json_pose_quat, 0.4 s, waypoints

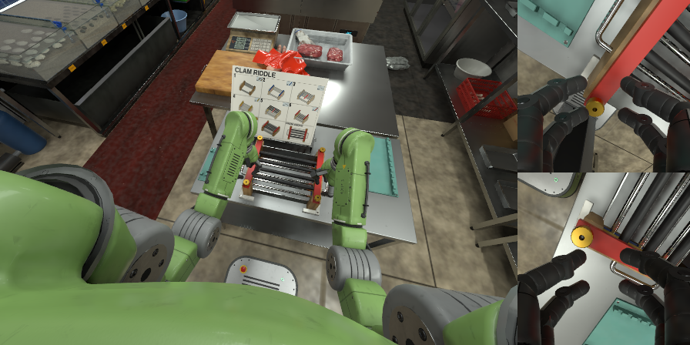R 462 -159 154, 0 0 -100, 87 49 0, 32, tips 18 -24 146, 18 24 146, -18 24 146, -18 -24 146. L 461 152 153, 0 0 -100, 55 -84 0, 32, tips 19 23 146, 18 -24 146, -18 -24 147, -18 24 146. Base. Head 13 60. Camera 99 15 804, 49 11 -87, 23 -97 0
{"right": {"position": [0.462, -0.159, 0.154], "rotation": [0.002, -0.506, -0.862, 0.000], "gripper": 0.032, "thumb": [0.018, -0.024, 0.146], "index": [0.018, 0.024, 0.146], "middle": [-0.018, 0.024, 0.146], "ring": [-0.018, -0.024, 0.146]}, "left": {"position": [0.461, 0.152, 0.153], "rotation": [0.000, -0.959, -0.285, 0.002], "gripper": 0.032, "thumb": [0.019, 0.023, 0.146], "index": [0.018, -0.024, 0.146], "middle": [-0.018, -0.024, 0.147], "ring": [-0.018, 0.024, 0.146]}, "base": [0.000, 0.000, 0.000], "head": [0.228, 1.045]}

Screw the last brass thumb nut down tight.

{"right": {"position": [0.496, -0.157, 0.157], "rotation": [0.002, -0.119, -0.993, 0.000], "gripper": 0.033, "thumb": [0.018, -0.025, 0.147], "index": [0.018, 0.025, 0.146], "middle": [-0.018, 0.023, 0.146], "ring": [-0.018, -0.023, 0.146]}, "left": {"position": [0.499, 0.153, 0.157], "rotation": [0.000, -0.776, -0.631, 0.000], "index": [0.018, -0.025, 0.146], "middle": [-0.018, -0.023, 0.146], "ring": [-0.018, 0.023, 0.146]}, "head": [0.226, 1.042]}
